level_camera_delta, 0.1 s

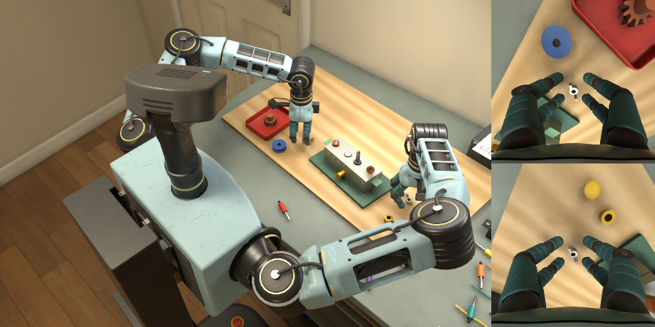R 329 982 720, 0 100 1, -98 0 19, 27, tips 19 -21 131, 19 22 131, -19 22 131, -19 -22 131. L 74 982 974, 0 100 0, 18 0 98, 27, tips 19 22 131, 19 -22 131, -19 -21 131, -19 22 131. Base. Camera 1033, -7 75 66, 100 9 0

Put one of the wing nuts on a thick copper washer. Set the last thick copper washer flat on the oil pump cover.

R500519500500499500501i500500500m500500500r500500500 L501519502500500500499t500500500i500500500m500500500r500500500 B500500500
